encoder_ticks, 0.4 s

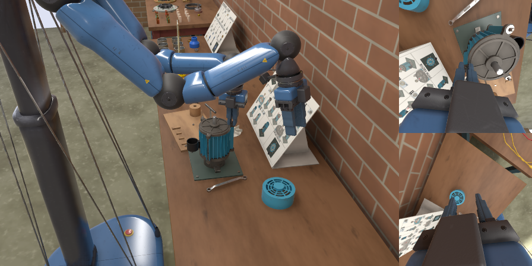R joints 8 36 83 -10 -107 36, 652 -334 366, 17 -19 -97, -74 -67 0, 46. L joints -25 28 68 0 -95 -92, 552 -4 196, 0 0 -100, -89 46 0, 9. Torso joints 829. Base. Camera 284 -1138 906, 11 83 -55, 99 -14 -2
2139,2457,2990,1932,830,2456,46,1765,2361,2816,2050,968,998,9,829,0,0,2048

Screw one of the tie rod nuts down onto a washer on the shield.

2138,2457,2990,1932,830,2456,46,1772,2345,2841,2052,958,367,6,829,0,0,2048
